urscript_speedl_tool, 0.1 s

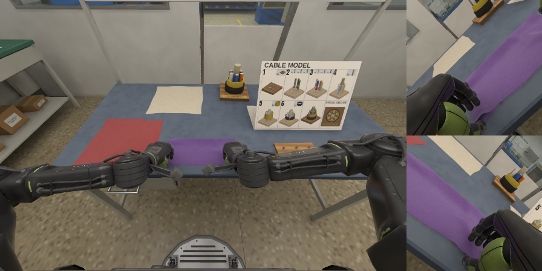R 92 484 302, 0 99 16, -7 -16 99, 24, tips 15 27 125, 21 67 125, 4 67 125, -13 67 121, -27 69 109. L -133 484 303, 0 98 18, -19 18 -97, 24, tips 15 -27 124, 21 -66 125, 4 -67 125, -13 -67 122, -28 -69 109. Base. Head 0 48. Camera 1321, 0 74 67, 100 0 0

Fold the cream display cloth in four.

speedl(in_tool([-0.008, 0.006, -0.063, 0.18, 0.02, 0.00]), a=5) # right
rq_move(168) # right
set_thumb([0.000, -0.019, 0.000]) # right
set_index([0.000, 0.019, 0.000]) # right
set_middle([0.000, 0.018, 0.000]) # right
set_ring([0.000, 0.027, 0.000]) # right
set_little([0.000, 0.015, 0.000]) # right
speedl(in_tool([-0.014, -0.005, -0.063, -0.18, -0.01, 0.00]), a=5) # left
rq_move(165) # left
set_thumb([0.000, 0.018, 0.000]) # left
set_index([-0.001, -0.020, -0.001]) # left
set_middle([0.000, -0.015, 0.000]) # left
set_ring([0.000, -0.025, 0.000]) # left
set_little([0.001, -0.016, 0.000]) # left
set_base([0.000, 0.000, 0.00])
set_head([0.00, 0.00])
